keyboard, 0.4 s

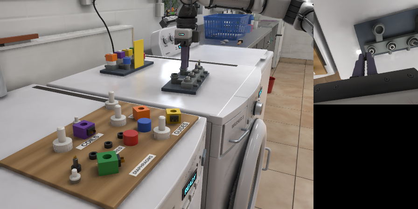R 96 217 937, 0 100 0, 34 0 94, 7. Base. Camera 317, 0 36 93, 100 0 0

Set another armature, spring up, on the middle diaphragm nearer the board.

> d31 f4 w60 x7
